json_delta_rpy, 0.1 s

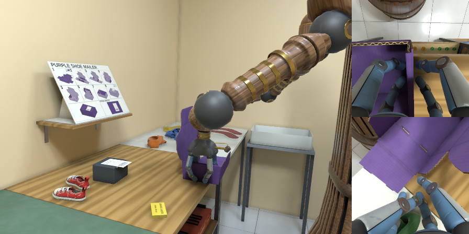R 618 -259 71, -14 37 -92, 99 3 -13, 0, tips 0 26 162, 32 5 189, -1 35 190, -32 4 190. L 513 102 24, 0 2 -100, -72 70 1, 40, tips 0 31 178, 29 -1 178, 1 -29 178, -31 0 178. Base. Camera 206 1184 471, 37 -91 -16, -92 -38 3

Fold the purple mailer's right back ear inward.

{"left": {"grip": 0.22, "middle": {"middle_x": -0.9, "middle_y": -1.2, "middle_z": 0.9}, "ring": {"ring_x": -0.4, "ring_y": 0.1, "ring_z": 1.3}}}
